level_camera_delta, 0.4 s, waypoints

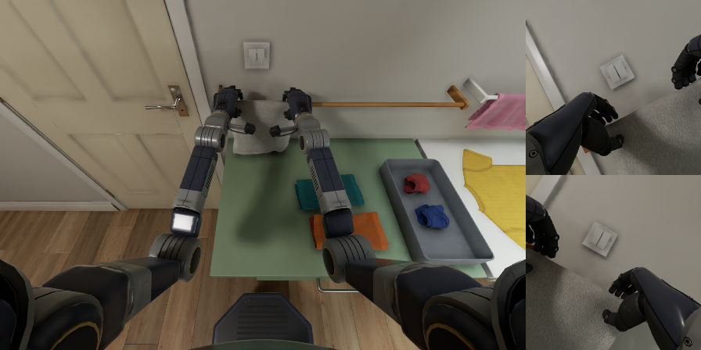R 83 486 634, -21 67 71, 0 -73 69, 34, tips 15 24 124, 21 72 125, 4 73 125, -12 73 122, -27 72 109. L -83 478 634, 21 68 71, 0 72 -69, 32, tips 14 -24 125, 21 -70 126, 4 -71 125, -13 -71 122, -27 -73 109. Base. Head 0 55. Camera 1559, 0 82 57, 100 0 0

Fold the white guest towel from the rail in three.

R500509499497500500485t500500500i500496500m500494500r500496499l500500500 L500506485500500500499t500499500i500500500m500500500r500501500l500500500 B500500500
